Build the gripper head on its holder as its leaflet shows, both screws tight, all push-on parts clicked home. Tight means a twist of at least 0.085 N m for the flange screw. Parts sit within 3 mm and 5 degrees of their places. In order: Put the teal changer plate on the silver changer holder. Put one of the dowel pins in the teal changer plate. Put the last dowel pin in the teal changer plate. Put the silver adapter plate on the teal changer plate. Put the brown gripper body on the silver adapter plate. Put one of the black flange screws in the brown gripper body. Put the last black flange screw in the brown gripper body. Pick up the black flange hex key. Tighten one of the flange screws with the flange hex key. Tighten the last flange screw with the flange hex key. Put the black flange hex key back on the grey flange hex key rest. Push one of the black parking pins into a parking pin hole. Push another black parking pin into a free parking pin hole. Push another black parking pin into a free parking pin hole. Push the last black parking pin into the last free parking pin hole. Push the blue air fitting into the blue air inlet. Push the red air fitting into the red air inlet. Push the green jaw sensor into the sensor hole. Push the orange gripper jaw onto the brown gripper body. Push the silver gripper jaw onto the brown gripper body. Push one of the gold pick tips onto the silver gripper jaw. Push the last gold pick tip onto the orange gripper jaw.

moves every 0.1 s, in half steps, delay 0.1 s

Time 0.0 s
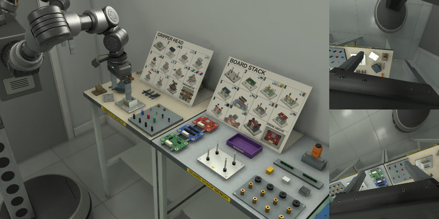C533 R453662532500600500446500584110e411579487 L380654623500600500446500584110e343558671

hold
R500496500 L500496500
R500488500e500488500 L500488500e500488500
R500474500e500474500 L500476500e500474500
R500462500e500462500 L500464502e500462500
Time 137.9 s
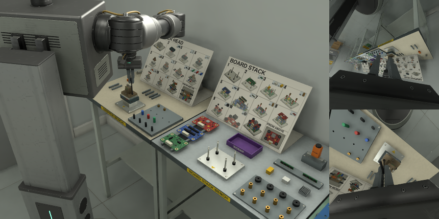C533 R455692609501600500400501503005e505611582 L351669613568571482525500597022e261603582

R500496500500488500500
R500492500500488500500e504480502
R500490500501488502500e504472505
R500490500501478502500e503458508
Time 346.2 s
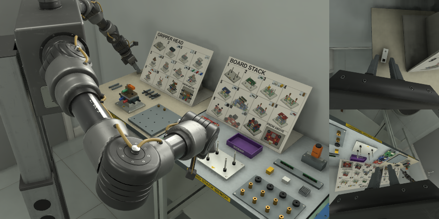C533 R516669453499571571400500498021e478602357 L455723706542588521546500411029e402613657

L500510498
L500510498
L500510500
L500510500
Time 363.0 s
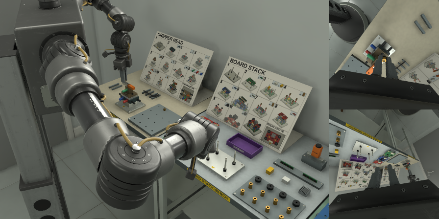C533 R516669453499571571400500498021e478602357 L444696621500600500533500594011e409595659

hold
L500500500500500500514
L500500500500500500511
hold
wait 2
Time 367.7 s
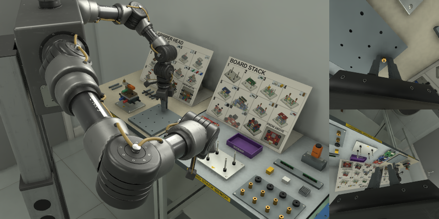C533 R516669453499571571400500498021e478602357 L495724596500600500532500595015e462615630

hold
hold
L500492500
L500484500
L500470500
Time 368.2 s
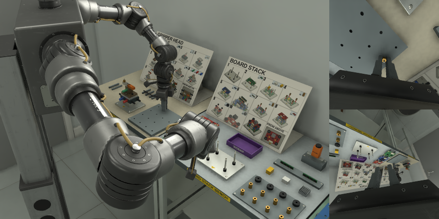C533 R516669453499571571400500498021e478602357 L495724596500600500532500595011e462615630

L496458500
L484446505e492460521
L467440511
L441438519
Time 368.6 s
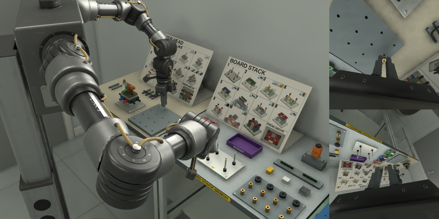C533 R516669453499571571400500498021e478602357 L494716596501600500532500595011e461610633

L422440525
L412442528498502502500
L412444528
L412442528e430460546
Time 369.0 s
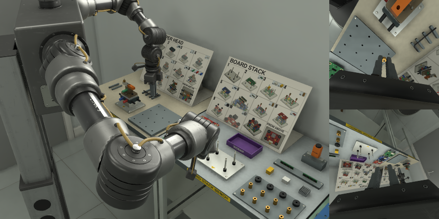C533 R516669453499571571400500498021e478602357 L479703601501600500533500595011e450601643

L416444526e431458540
L426452523
L441464519
L459488514
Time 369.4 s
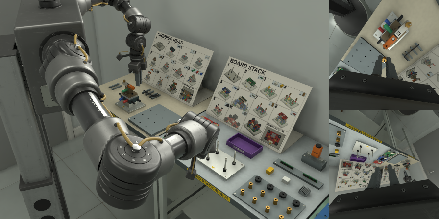C533 R516669453499571571400500498021e478601357 L462692606500600499533500594011e435594652

L475508508
L488518503
L498516500
L502508500
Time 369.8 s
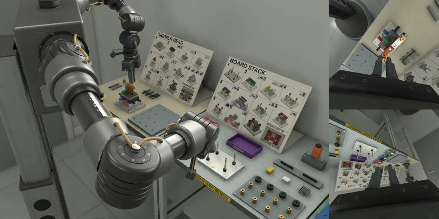C533 R516669453499571571400500498021e478602357 L456692608500600499533501594011e429594654

hold
L500500500
hold
hold
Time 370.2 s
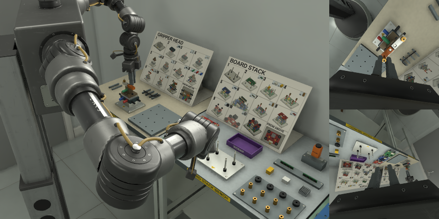C533 R516669453499571571400500498021e478601357 L456693608500600499533501594011e430595654

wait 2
L498502500
L498504500
L498506500502500500500
L500508500
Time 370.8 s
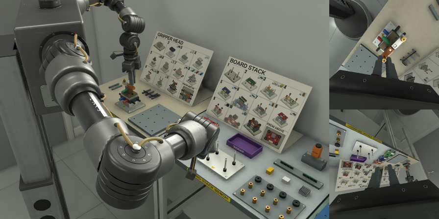C533 R516669453499571571400500498021e478602357 L456693608500600499533501594011e429595654

L500508500
L500508500500500498500
L500508500
L498510500
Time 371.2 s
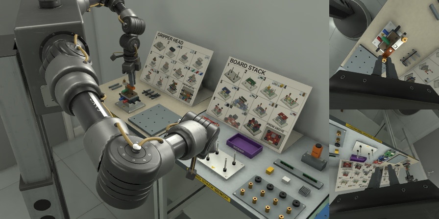C533 R516669453499571571400500498021e478601357 L456695608500600500533500594011e430596654

L498512500
L498514500
L498514500
L498512500
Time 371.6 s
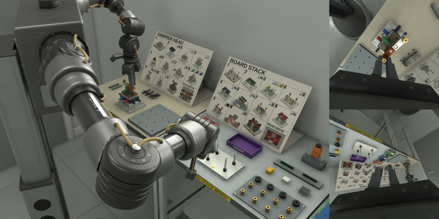C533 R516669453499571571400500498021e478601357 L456696608501600500533499594011e430597654

L500500500500500500500
hold
hold
hold
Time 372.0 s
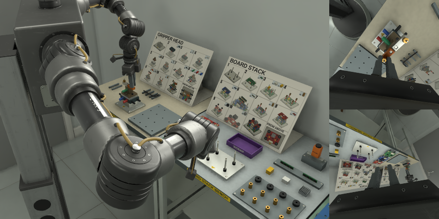C533 R516669453499571571400500498021e478602357 L456697608501600500533499594011e430597654

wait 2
L498500500500500500514
L498500500500500502511
hold
L500498500500500500500
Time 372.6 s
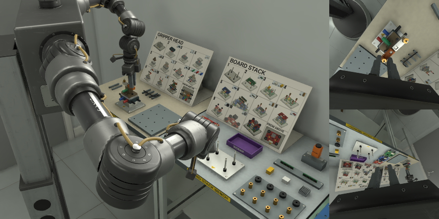C533 R516669453499571571400500498021e478601357 L456697608500600500533500594022e430597654

hold
hold
hold
L500486500
L500470500500500500505
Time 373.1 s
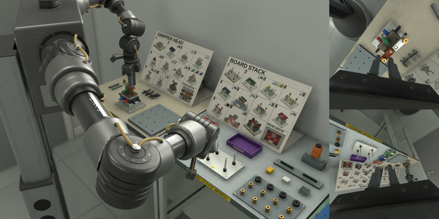C533 R516669453499571571400500498021e478601357 L456696608500600500533500594022e430597654

L500450500
L500434500500500500525
L500418500
L500414500500500500514e488442503
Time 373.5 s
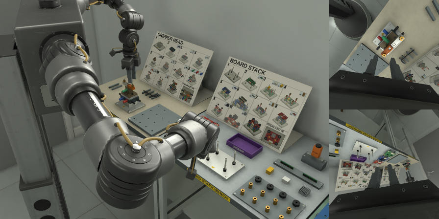C533 R516669453499571571400500498021e478602357 L456687608501600500533500594041e428592655

L498430500e494442499
L498452500500500502500e500450496
L500476500
hold
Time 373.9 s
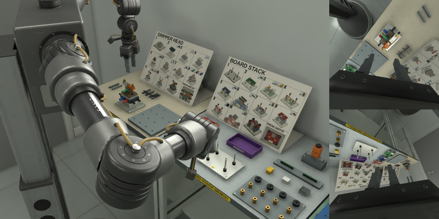C533 R516669453499571571400500498021e478602357 L456672608501600500533499594055e427580655

L500500502
hold
hold
hold
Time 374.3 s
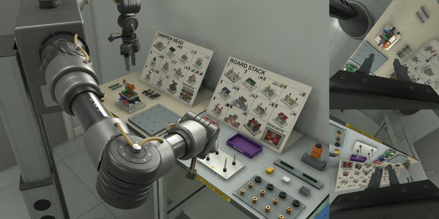C533 R516669453499571571400500498021e478601357 L456671608500600500533500594055e427579655

hold
hold
hold
hold
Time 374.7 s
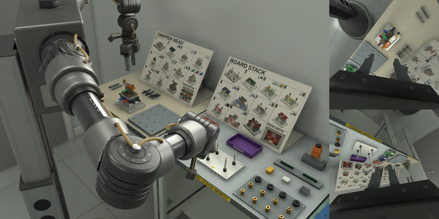C533 R516669453499571571400500498021e478601357 L456671608500600500533500594055e427579655

hold
hold
hold
hold
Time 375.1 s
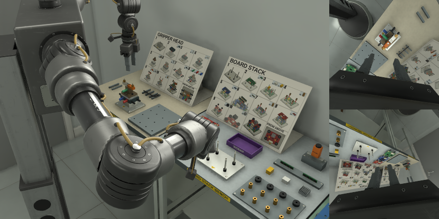C533 R516669453499571571400500498021e478601357 L456671608500600500533500594055e427579655

done
